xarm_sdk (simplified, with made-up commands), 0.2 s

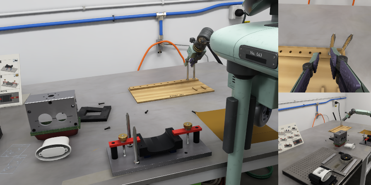R 867 -68 146, 70 3 -71, 4 -100 0, 26. Base. Camera -461 563 516, 91 -22 -35, -25 -97 -6
arm.set_servo_cartesian([866.7, -67.8, 146.3, -179.8, -44.7, 1.9])
arm.set_gripper_position(183)
base.move(0.0, 0.0, 0.0)

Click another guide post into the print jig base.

arm.set_servo_cartesian([887.4, -87.6, 125.3, -180.3, -45.0, 0.0])
base.move(0.0, 0.2, 0.0)
